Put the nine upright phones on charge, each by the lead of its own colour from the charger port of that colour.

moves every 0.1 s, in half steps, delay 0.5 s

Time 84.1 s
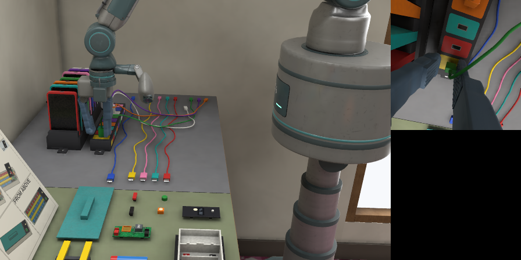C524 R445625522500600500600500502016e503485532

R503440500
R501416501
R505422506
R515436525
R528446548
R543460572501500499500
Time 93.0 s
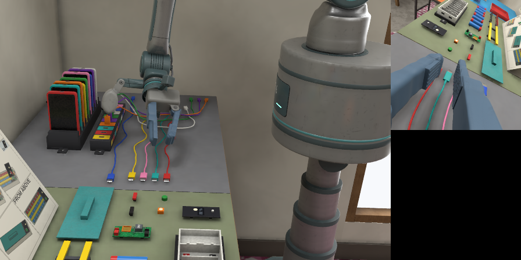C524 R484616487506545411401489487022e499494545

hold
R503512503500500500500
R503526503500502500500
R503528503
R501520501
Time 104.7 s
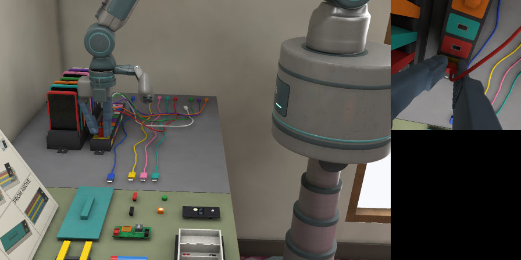C524 R445625522500600500600500502015e503485532

R506490541503500497500
R502512537503500497500
R498522524
R497516508
R500506503
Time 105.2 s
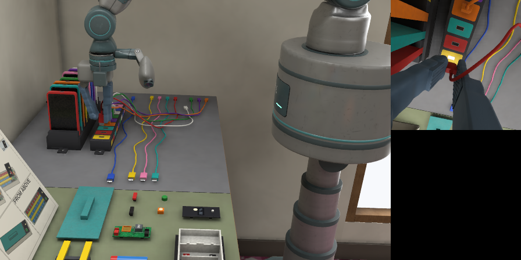C524 R445613524500600500600500502015e507476534

hold
hold
R503512500497500500500
R503526500496498498500
R503530500
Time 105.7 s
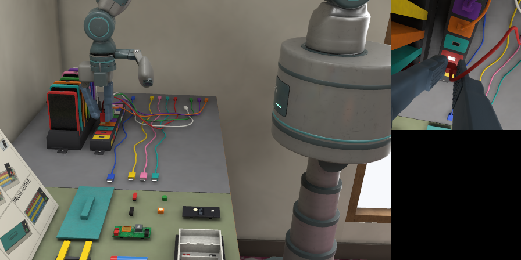C524 R445617530502600501600498502015e505479536

R501520501
R503514500499500501500
R503512500
hold
R503504500
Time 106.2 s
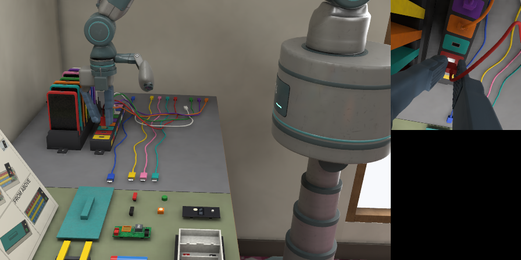C524 R445621530502600500600498503015e504482536

hold
hold
R503510500
R503518500
R503524500
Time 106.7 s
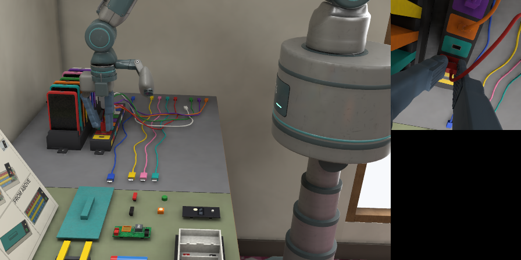C524 R445624530502600499600498503015e503485537

R503524500
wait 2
R504512499
R506502500
R506500500
hold
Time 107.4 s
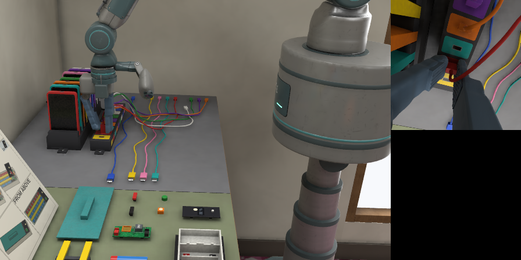C524 R445625530501600499600499503015e502486537

hold
R506500500500500500510
R504500499500500500507
hold
hold
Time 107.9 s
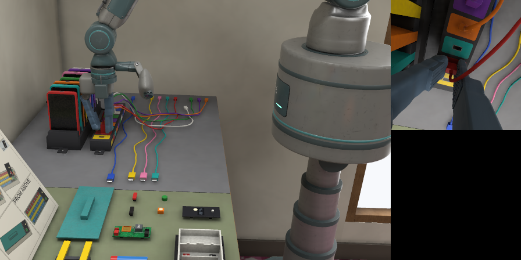C524 R445625530501600499600499503014e502486537

R503490503
R503476503
R503454503
R503434500
R506428495503510497500
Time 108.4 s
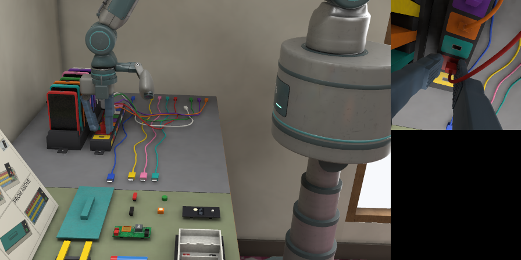C524 R445626530501600499600499503022e502486536

R513438488506528495500
R518458481509548492500
R521474478510564490500
R523484475512574489500
R526490475513578488500
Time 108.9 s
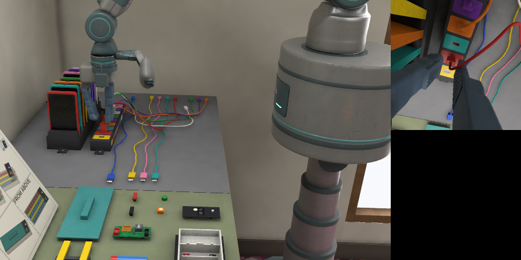C524 R445614530502600500600498501022e506477537

R528492474513580488500
R528492471513580488500
R529492470513578488500
R529494470512578489500
R531498468512578489500
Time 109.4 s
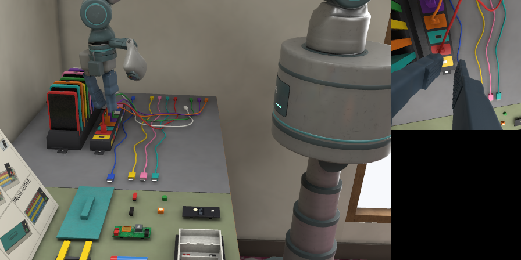C524 R450608525511599505588493453022e508474533

R528500468513578488500
R529502464506578486500
R533502459491576484500
R535502456478574482500
R535504456474574481500
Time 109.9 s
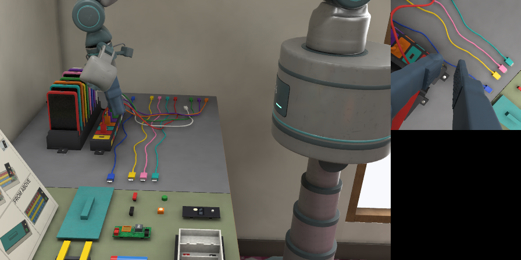C524 R457606517525597504536495407022e508477528

R533506453474576481500
R533508453474576481500
R530510453474574481500
R527512456475574482500
R524512458475574482500
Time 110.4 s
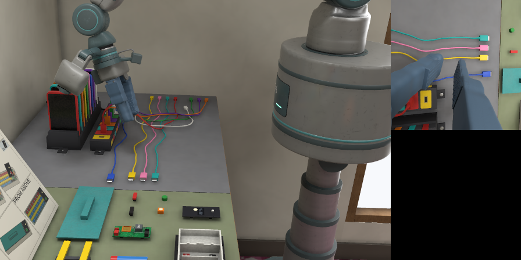C524 R465608506536591480468491406022e506479530

R524514461475570482500
R527524461479560487500
R533540456485546490500
R533548456489532491500
R525544465492524494500
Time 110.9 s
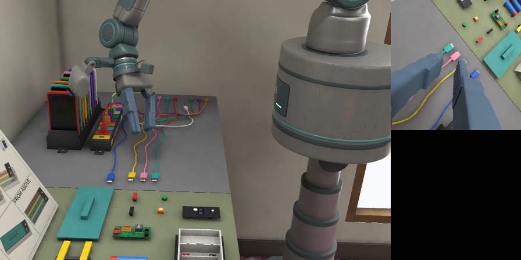C524 R472611493520575437412486455022e505479538

R516530479494516497500
R510512493499508499500
hold
R501498501500500500500
hold
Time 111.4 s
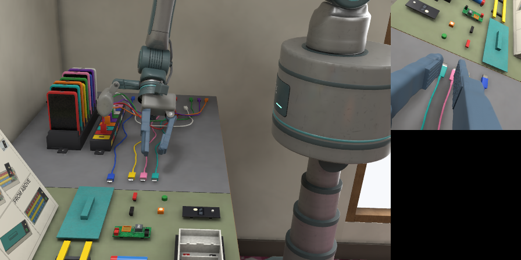C524 R479621483500565424400493494022e502487535

R501506501
R501518501500502500500
R501526501
R501522501
R503516500
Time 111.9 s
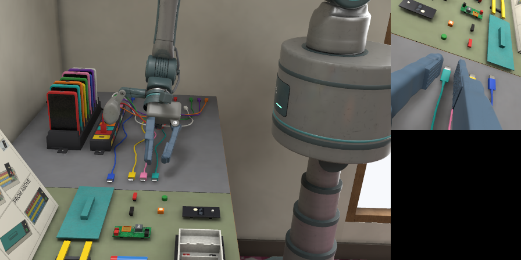C524 R480623482498564423400493497022e502488535

R503512500
R503512500
R501512501
R501508501
R501502501
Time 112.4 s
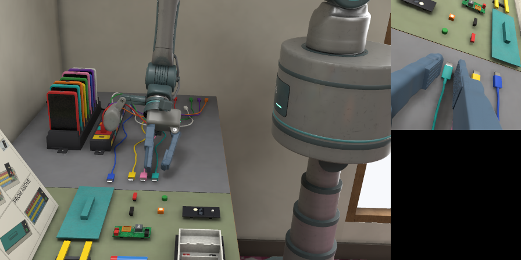C524 R480628482497564423400493498022e500493535

hold
hold
R514498500500494500500
R527498499500484500500
R542496501500472500500
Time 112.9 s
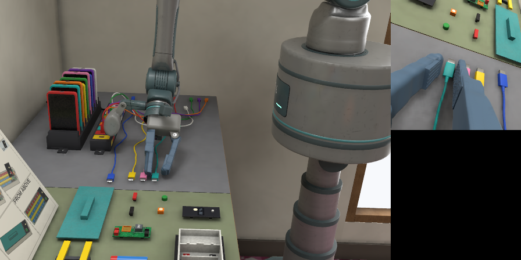C524 R480631482497564423400493498022e499496534

R551496502500466500500
R549498506500466500500
R541498506500472500500
R524498505500484500500
R510496502496494498500
R503494497482496495500
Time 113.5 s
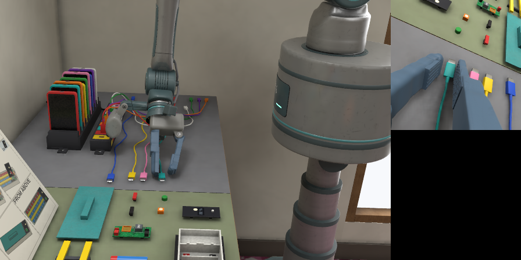C524 R486631482507564424401493485022e499496535

R500492497466496490500
R501494499462498489500
R500494500466498490500
R501494499
R501496499493500498500
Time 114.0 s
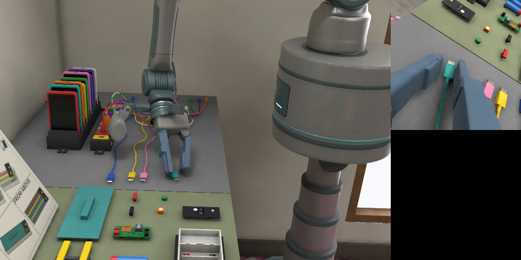C524 R492630483521560423405493469022e499499535

hold
hold
hold
hold
R504494502500498500500
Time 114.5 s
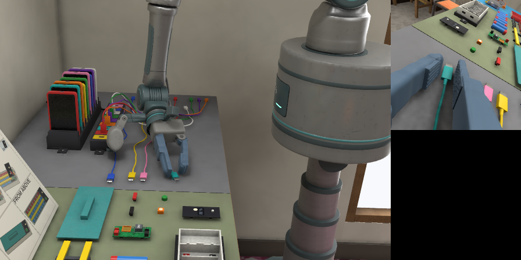C524 R492629483526541413406492468022e496511541

R506490503500496500500
R504490504500496500500
R503496503
R501502501
R501506499
R501508499
R503508500
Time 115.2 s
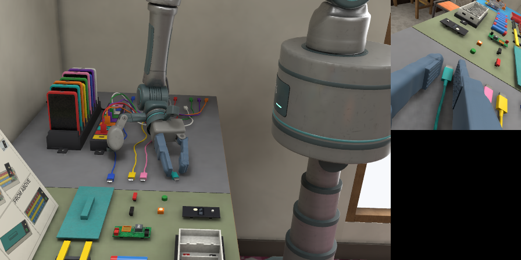C524 R492629483527541413406493467022e496510541

hold
hold
R501502501500500500490
R501502501500500500490
R501502501501500501490
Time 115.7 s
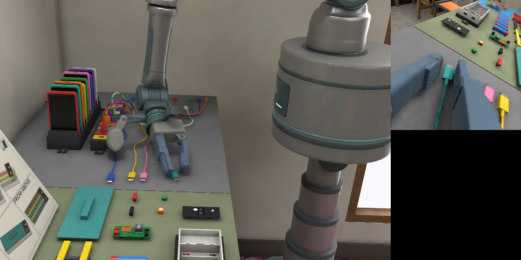C524 R493630483528541413406493466022e496511541

R501502501501500501491
R501502501501500501493
R501502501501500501493
R501502501501500501493
hold
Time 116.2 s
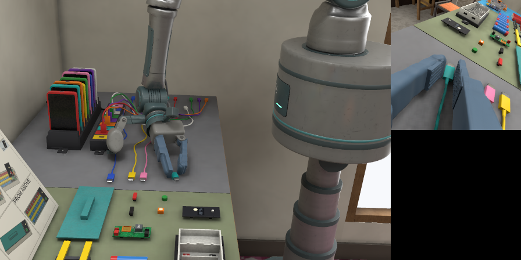C524 R493630483528540413406493466015e496512541

hold
hold
R501474501
R500448503503500500500
R490436510513502502500
R481448521525504504500
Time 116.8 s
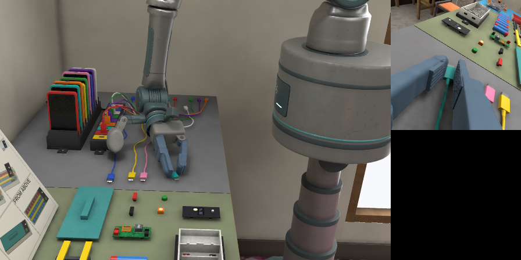C524 R493630483528540413406492466014e496512541

R466460534546506509500
R455470548565508511500
R446474556576510514500
R443476559577512515500
R444476558573512514500
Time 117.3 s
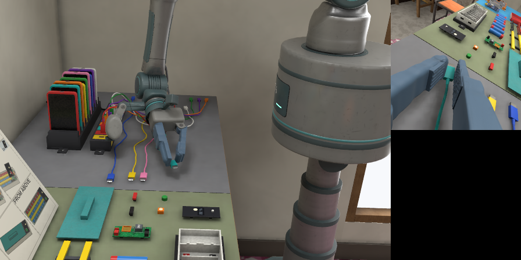C524 R490620485526548416406494468014e498498541

R449476553566510512500
R452480548563510512500
R455484542560510512500
R455484540558508512500
R453488541553508510500
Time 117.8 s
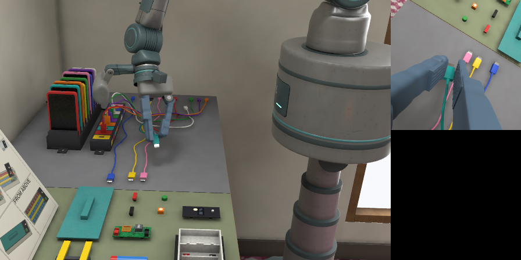C524 R477614498512589457403501475014e510470533

R448492544551508510500
R439500540542506507500
R432508539534504507500
R431518534527504505500
R432524530522504506500
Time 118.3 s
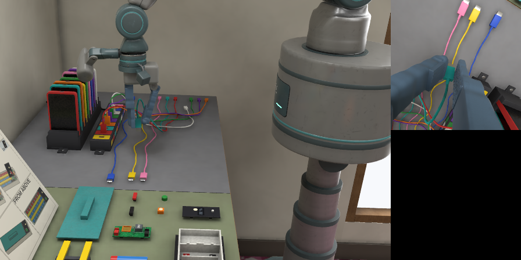C524 R467610508502600500401502483014e515466524

R441522525520504506500
R454518521517502503500
R473510515511500503500
R490504507
R500498503501500501500
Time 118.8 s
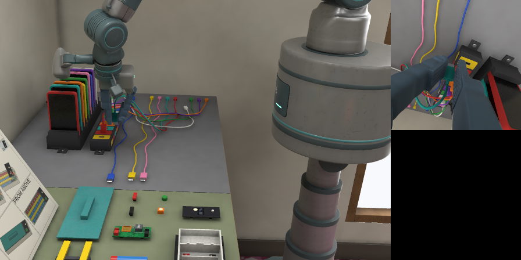C524 R450612517497595530401501488014e511476517

hold
hold
hold
hold
hold
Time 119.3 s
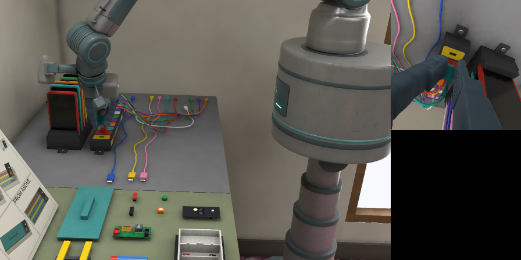C524 R441616520495592540401499490014e507487515

R503498503
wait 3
R501514501
R501530501
R503534503499498501500
R501524501
R501514501
R503510503
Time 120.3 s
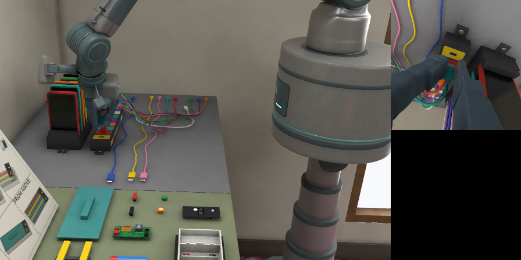C524 R441617520495592540401499490014e506488515

R503510503497500500500
R501510504494500500500
R501512504493500501500
R503514506493500501500
hold
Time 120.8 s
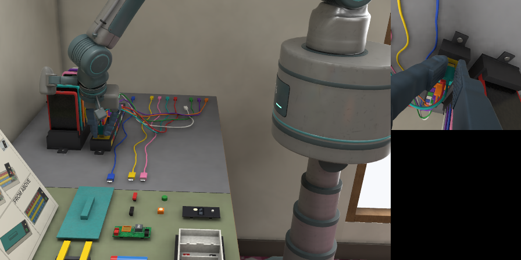C524 R441623520495592539401499489014e505492515

hold
R504512504497500500511
hold
hold
hold
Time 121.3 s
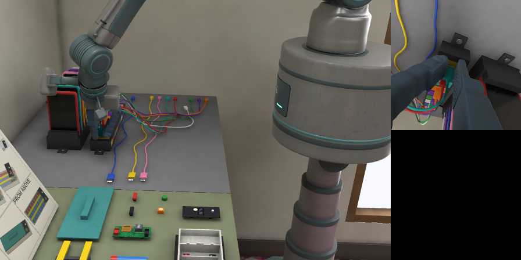C524 R441624520494593536401498489014e504493516

R501504501
R500498492
R501490477500498500500
R501482460496484496500
R504476455492466491500
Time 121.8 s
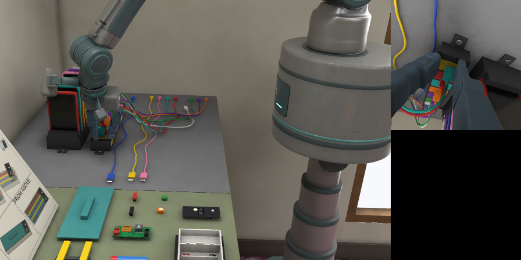C524 R441625520495594535401498489025e504493517

R505480465486446485500
R505486479484434480500
R505490490482428478500
R507494493481426480500
R507494493480424478500
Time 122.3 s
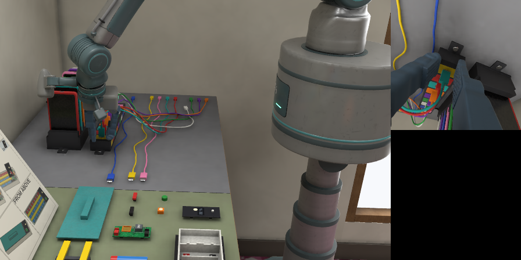C524 R441623514494594533402500482025e505492515

R509494495481424477500
R509494497481426477500
R509496497481426480500
R508496500481424480500
R508498503482424481500
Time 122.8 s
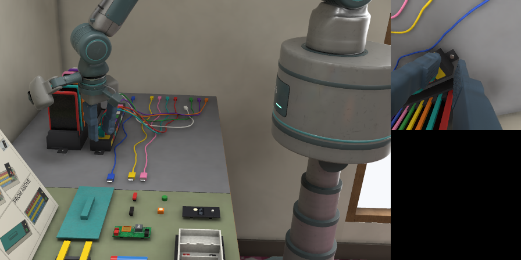C524 R442621509498599514436509424025e506486519

R508498506488422490500
R507500507493420498500
R505500506494420505500
R505502506494422505500
R505502509494422505500
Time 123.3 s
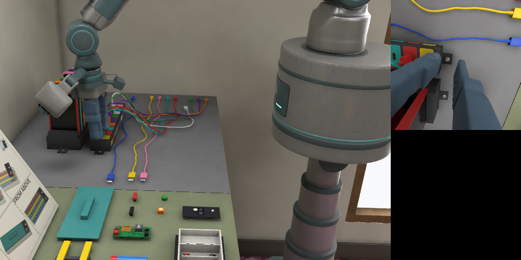C524 R444620508512599501498502400025e503490524

R505504509496420504500
R504502510494420505500
R504502510494420505500
R505502511494422505500
R505502511496426504500
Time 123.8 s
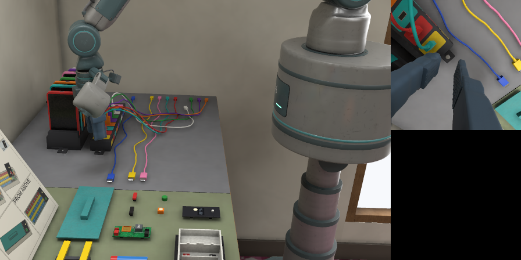C524 R445621510509600503558497419025e504488524

R505504517496442504500
R503504524497458503500
R504504537499478501500
R503502544
R500500541
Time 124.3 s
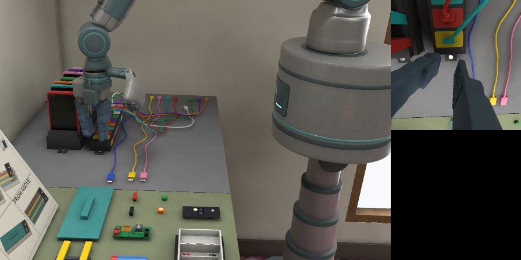C524 R446623512502600501597498476025e504486525

R496498528
R497498514
hold
hold
hold
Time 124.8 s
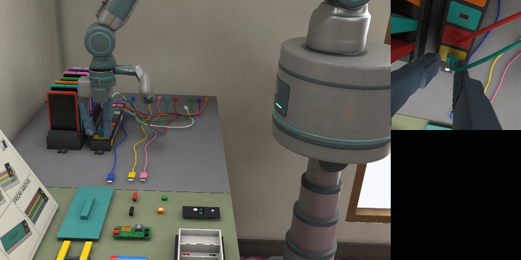C524 R446624520500600500600500502025e504485530

R501496501
hold
hold
hold
R501496501500500500475
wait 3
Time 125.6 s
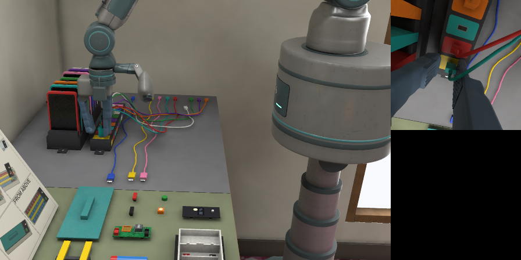C524 R445624523500600500600500502025e503485532

hold
hold
hold
hold
R501468499
R501438499
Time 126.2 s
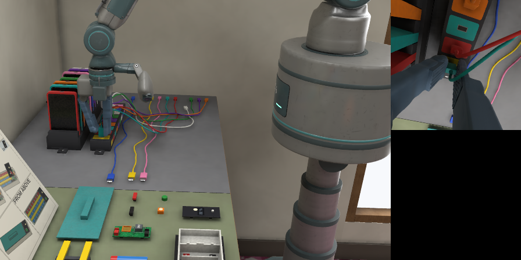C524 R445624523501600500600499502014e503485532

R501414501
R510418507
R516428526501500499500
R521436546503500497500
R515450563
R495468565504500499500
R470496550503500509500
R457522530501500518500
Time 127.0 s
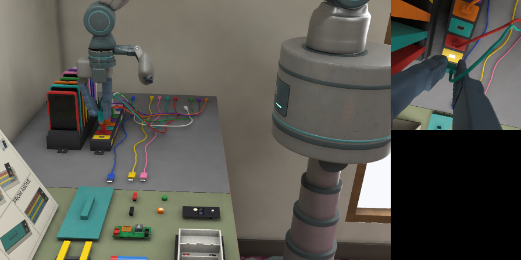C524 R446609523500600500600500502014e509472534

R466546513502500531500
R483560502502500537500
R497568497499498528500
R503566497498498510500
R511556500499500490500
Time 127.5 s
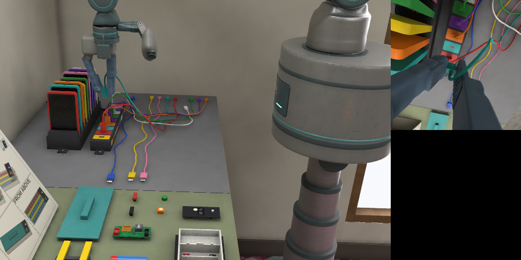C524 R445601536499600502600501502014e511467540

R520540501501502477500
R525518501501500469500
R527504499501500466500
R518496499501500477500
R507498499500500492500
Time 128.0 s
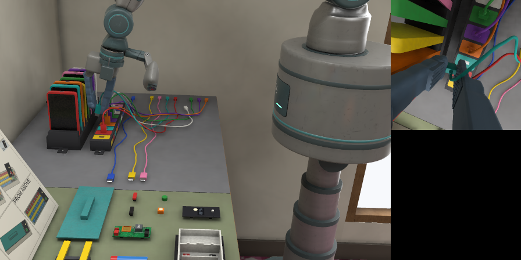C524 R440616538478598501598522502014e507474541

R503498500
hold
hold
hold
hold
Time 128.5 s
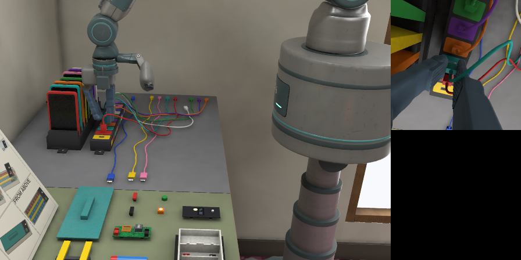C524 R444621538502600502600498502014e503483540

R503498500
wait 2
R501498499
hold
R503500500
R503502500
R503506500500498500500
R503510500
R503508500
hold
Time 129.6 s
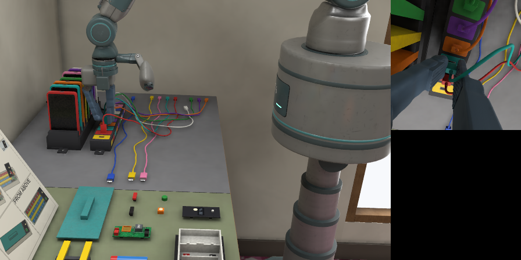C524 R445622538502600502600498502014e503483540

hold
R503512500
R503520500
R503526500
R503528500
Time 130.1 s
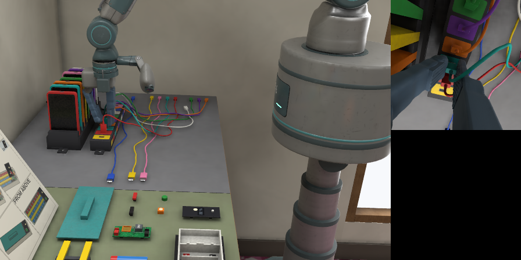C524 R445623538502600502600498503014e503484540

R503524500
R503522500
R504512499
R504502499
R506500500
hold
